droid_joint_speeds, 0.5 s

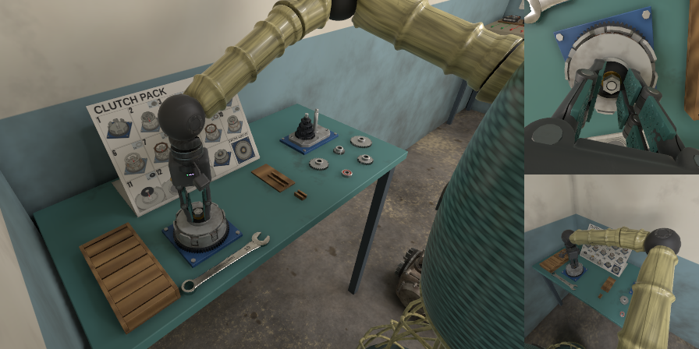R joints 107 7 68 99 105 69 -55, 639 198 88, -1 1 -100, 63 77 0, 26. Torso joints 638. Base. Camera 179 522 597, 51 -62 -60, -78 -63 -1

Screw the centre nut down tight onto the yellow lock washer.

[-0.11, 0.03, 0.12, 0.00, -0.12, 0.14, -1.92, 0.77, 0.000, 0.000, 0.000, 0.000]
